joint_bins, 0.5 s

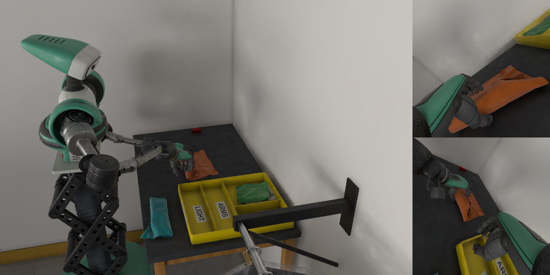R joints 64 74 -81 126 65 -38 13, 411 -156 131, 6 8 -100, 71 70 10, 26, tips 15 26 124, 21 68 125, 4 67 125, -13 68 122, -28 69 109. L joints 5 20 -44 109 -40 -64 66, 467 79 33, 45 8 -89, -88 -13 -45, 60, tips 15 -9 125, 21 -84 126, 4 -84 125, -13 -85 121, -28 -87 109. Torso joints 345. Base. Camera 246 -1619 1069, 17 87 -47, 98 -20 -3

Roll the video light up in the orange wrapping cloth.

128 128 128 128 128 128 128 69 128 128 128 128 128 128 128 128 128 128 128 128 128 128 128 128 128 128 128 128 128 128 126 128 123 128 128 134 128 128 134 128 128 134 128 128 133 128 128 128 128 128
